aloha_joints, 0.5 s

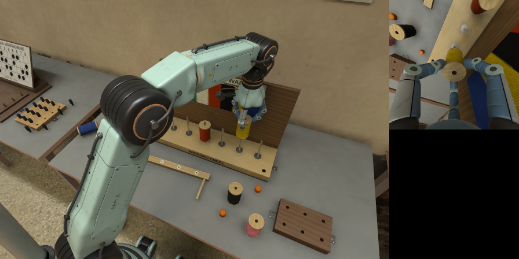R joints 24 22 68 4 80 -24, 497 -211 214, 0 0 -100, 100 -1 0, 40, tips 0 -27 146, 24 14 146, -25 14 146. Torso joints 192. Base. Camera -34 -297 753, 59 31 -75, 42 -90 -4
[0.420, 0.378, 1.191, 0.078, 1.404, -0.420, 0.28, 0.000, -0.027, 0.146, 0.024, 0.014, 0.146, -0.025, 0.014, 0.146, 0.192, 0.000, 0.000, 0.000]

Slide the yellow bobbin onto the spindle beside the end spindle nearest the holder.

[0.410, 0.409, 1.341, 0.081, 1.223, -0.425, 0.18, 0.000, -0.017, 0.142, 0.012, 0.007, 0.141, -0.011, 0.006, 0.140, 0.192, 0.000, 0.000, 0.000]
